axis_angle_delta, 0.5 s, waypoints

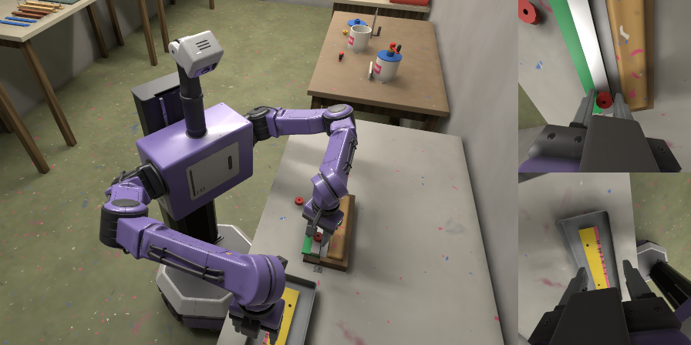R 610 -240 135, 0 0 -100, -87 -50 0, 64. L 506 80 54, 0 0 -100, 99 16 0, 36. Base. Camera 822 -431 871, -53 48 -70, 66 75 1

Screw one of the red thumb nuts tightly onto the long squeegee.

right position: 0.0 0.0 0.0
left position: 0.0 0.0 0.0; rotation: 0.00 0.00 1.00 73.9
